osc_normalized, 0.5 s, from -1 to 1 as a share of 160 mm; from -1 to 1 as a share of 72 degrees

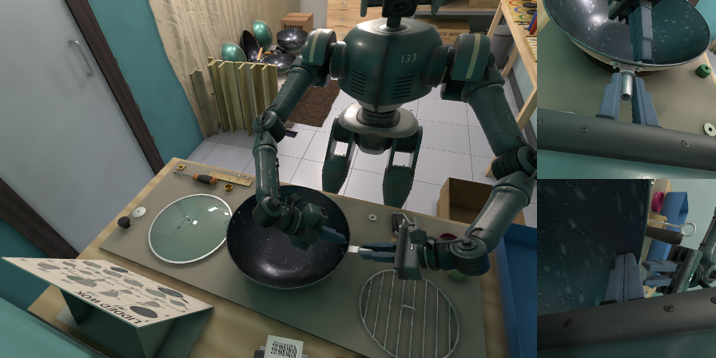R 561 -5 96, -26 82 -51, -46 36 81, 0. L 580 68 105, 0 -91 -42, -100 0 0, 14. Base. Camera 1004 55 748, -63 -35 -69, -40 91 -10

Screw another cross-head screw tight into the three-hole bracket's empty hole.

[-0.003, 0.009, 0.016, -0.011, 0.610, -0.324, 0.92, 0.000, 0.000, 0.000, 0.000, 0.000, 0.000, 1.00, 0.000, 0.000, 0.000]
